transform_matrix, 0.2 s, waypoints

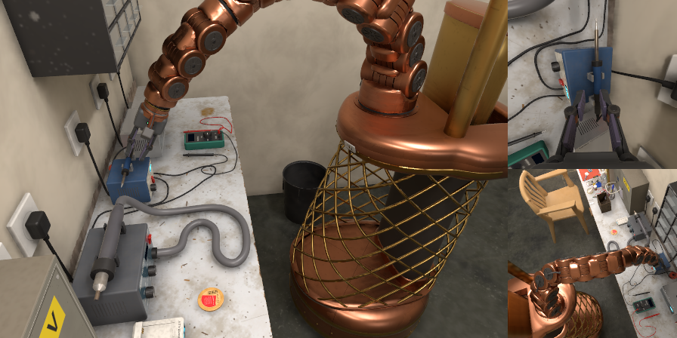R 760 65 120, 50 0 -86, 86 0 50, 25. Camera 555 885 645, -11 -80 -60, -99 14 -1
matrix: 0.002 0.865 0.502 0.760 1.000 -0.001 -0.002 0.065 -0.001 0.502 -0.865 0.120; gripper: 0.025

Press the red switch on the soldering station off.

matrix: 0.000 0.867 0.499 0.725 1.000 -0.001 0.002 0.066 0.002 0.499 -0.867 0.124
